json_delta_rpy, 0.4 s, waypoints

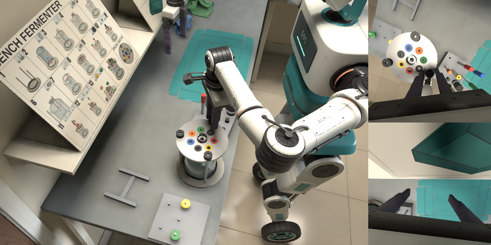R 550 -240 232, 0 0 -100, -39 -92 0, 128. L 416 144 194, 0 0 -100, 27 -96 0, 36. Base. Camera 501 791 973, 1 -63 -77, -100 -2 0

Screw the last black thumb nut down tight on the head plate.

{"right": {"position": {"x": 0.0, "y": 0.0, "z": 0.2}}, "left": {"position": {"x": 0.0, "y": 0.1, "z": 0.1}, "rotation": {"roll": 0.1, "pitch": 0.0, "yaw": 49.2}}, "base": {"forward": 0.2, "left": -0.2, "turn_left": 0.0}}
